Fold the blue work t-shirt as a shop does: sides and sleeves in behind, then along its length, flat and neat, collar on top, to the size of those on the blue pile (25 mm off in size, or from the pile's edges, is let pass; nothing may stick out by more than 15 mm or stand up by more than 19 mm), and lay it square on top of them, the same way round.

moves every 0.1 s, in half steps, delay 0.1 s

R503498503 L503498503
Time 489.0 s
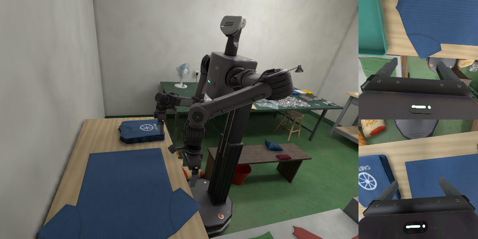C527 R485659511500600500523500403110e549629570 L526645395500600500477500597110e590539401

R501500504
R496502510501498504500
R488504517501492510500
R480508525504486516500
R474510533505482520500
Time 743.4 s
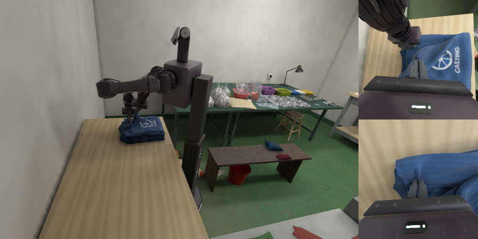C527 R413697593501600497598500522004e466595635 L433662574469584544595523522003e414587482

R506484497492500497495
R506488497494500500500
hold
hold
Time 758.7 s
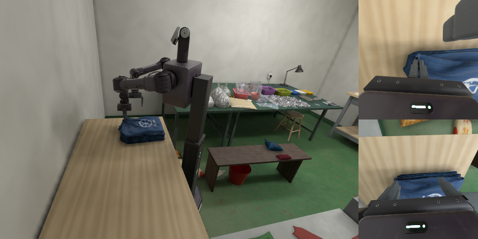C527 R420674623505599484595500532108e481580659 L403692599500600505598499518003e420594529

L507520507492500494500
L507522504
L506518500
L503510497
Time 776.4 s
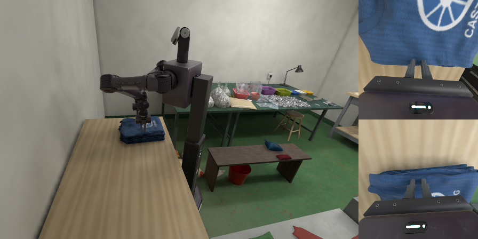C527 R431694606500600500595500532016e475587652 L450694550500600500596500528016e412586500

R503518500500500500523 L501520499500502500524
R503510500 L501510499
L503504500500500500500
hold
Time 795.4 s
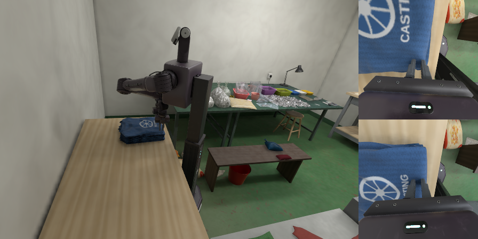C527 R475695602501600496594500535014e493589666 L484695566499600503598501521014e423598534

R500498497
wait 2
R500476500 L501478499
R500454503500500500511 L500456500500500500512
R496442504501502499500 L497444503500498500500e491458505
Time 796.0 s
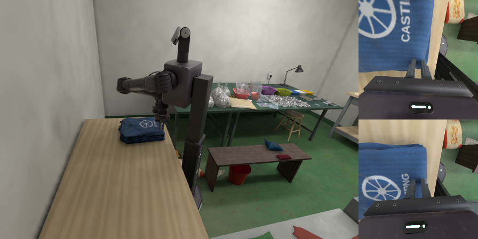C527 R475690602501600496594501535014e494586667 L484690566499600503598500521014e423596534

R489440503501502499526 L493440501500498500526e491434511
R479440501501502501500 L486440500500496500500e486434500
R472442502501502501540 L477440497500496500522e483436486
R463444499 L469442497499496499500e482430476
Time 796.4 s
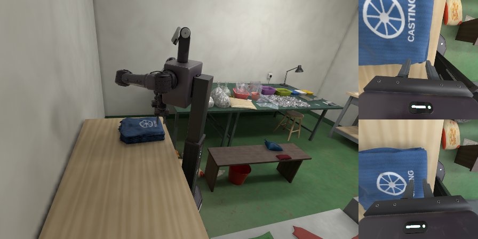C527 R470677603500600497594501534037e494579668 L481677566499600503597500524053e420582534

R455446496501502499532 L463444496499496499516e484420469
R452446496 L461446494500496500500e484428460
R453448495501502501516e479456484 L459446492500496500514e485448450
R455450494501502501500e479450481 L462448492499496499500
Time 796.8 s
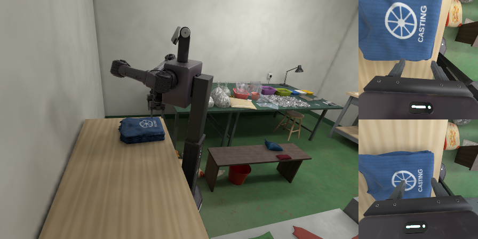C527 R460665603501600498595500532082e490570665 L472665566499600503596500527083e417567526

R455450491500502500509e478444474 L461450491497498500508
R455450491e479444473 L459454489499498501500e493460446
R455452491500500500509e481444471 L458454488500500500509e501444443
R454454489e482456473 L456454486500500500500e501446441
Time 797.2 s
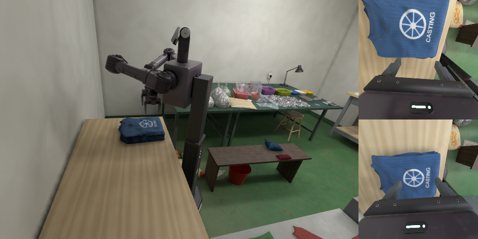C527 R450655602501600498595500531100e486558660 L462654564500600502596500528100e415557515

R454456489501500501507 L456458486500500500507e500464439
R456460489 L458464488
R459466489500500500503 L461468488500500500503
R468474492e488484481 L468474489
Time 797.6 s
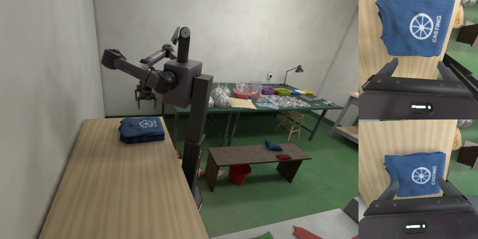C527 R440646599501600498595500531110e483552655 L453646561500600502596499528110e415551502

R479482495e490480481 L479482493
R490490498 L490490496
hold
hold
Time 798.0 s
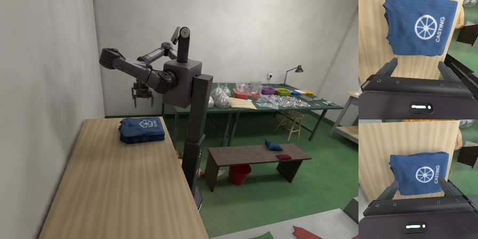C527 R436644599501600498595500531110e482549653 L449644560500600502596500528110e416550498

hold
L503500500
hold
hold
R503500500
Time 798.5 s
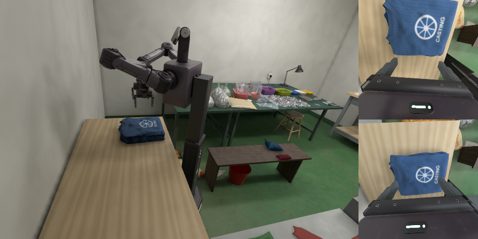C527 R436644599501600498595500531110e482549653 L449644560500600502596500528110e416550499

hold
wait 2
R500506492500500500495 L504508496500500500495
R496516484500500500485 L506518494501500501484
R491526476 L509528492
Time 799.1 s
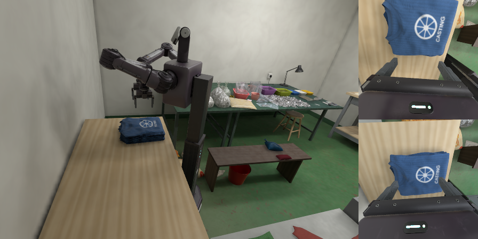C527 R436646597501600498595500531110e480551652 L450646560500600502596500528110e415551499

R486532469500498500472 L511538492500500500471
R484540466 L512546489500502500500
R485544464500498500484 L513548490501502501465
R486548466 L513550490
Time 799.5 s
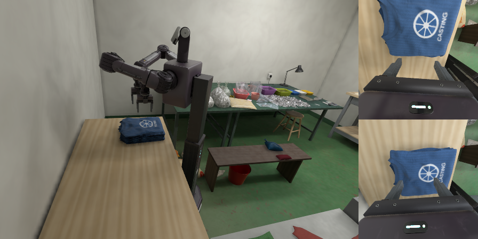C527 R432654590501600498595499533068e473556646 L452655558499600502596500527073e413557502

R488548470499500501488 L513550490500502500481e493528510
R488548473499500501500 L511550492e496528513
R489548474499498501487 L510550493501500501487e496532513
R492548477 L509550495501500501500
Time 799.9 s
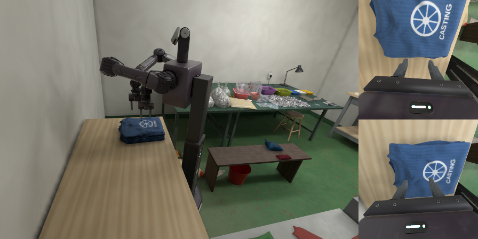C527 R429665584501600498594500533043e467563640 L454667556499600503596500526041e412564505

R493550479500498500487e479528473 L509550495500502500486
R496550484e483526477 L507550496
R496550487499500501487 L504550496501502501487
R499552490 L504550499
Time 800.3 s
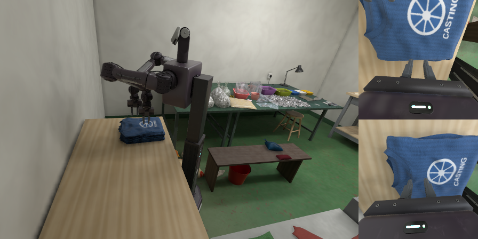C527 R427677580501600497594500534017e463569635 L455678555499600503597500525014e412572507

R499552493500498500497 L504550499
R500552497500498500500 L503552500
R501552499 L503550500e498530507
R503550500 L503546500e500526506
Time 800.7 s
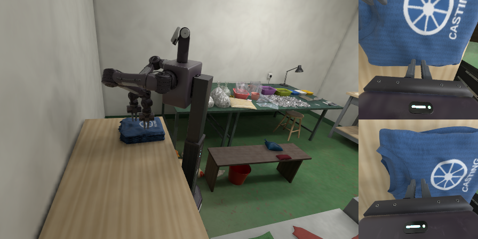C527 R427689579501600497594500535014e461577631 L455690555499600503597501525014e412580509

R503544500 L503542500
R504534501 L503532500
R503524500 L503522500e500524492
hold
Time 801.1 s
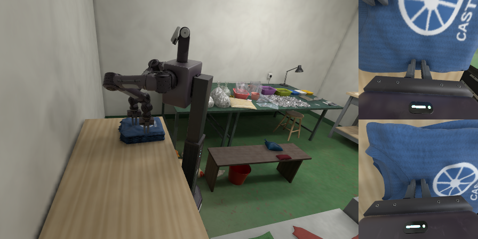C527 R427697579501600497594500535014e461582629 L455697555499600503597501525014e412586510

R501498501 L503500500
R501478501 L503480500e495498483
R499458504 L501456501
R481456524 L494456506
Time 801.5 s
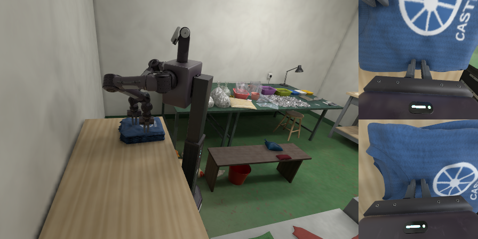C527 R426693580501600497594500535014e461580631 L455693555499600503597500525014e412585507

R461468543 L487468512
R445482561e500484506 L481482518
R439494570e497492500 L477492519
R442506564e496506493 L477506519
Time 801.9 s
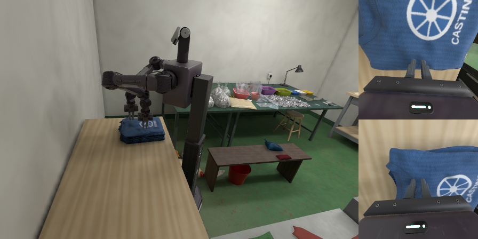C527 R415688592501600497594500535014e462576633 L451688558499600503597501525014e412581507

R454518553 L483518514
R475528529 L493528507
R493534510 L500534503
R501530499e500536492 L503532500
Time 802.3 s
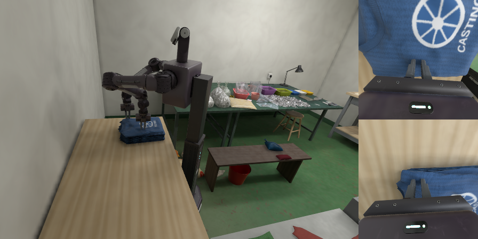C527 R408694599502600497594500535014e461580630 L448694560499600503597500525014e412585508

R504524499e500534494 L501526499
R504514501e503520497 L501514499
R503500500 L501500499
R503478500 L501478499
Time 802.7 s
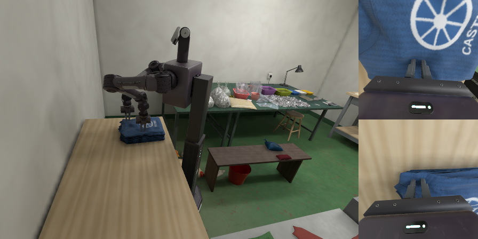C527 R408697599501600497594500535014e462584631 L448697560499600503597500525014e412586508

R507456502 L500456500e494468494
R525454506 L490456510
R545468509 L478470518
R555492511 L473492524
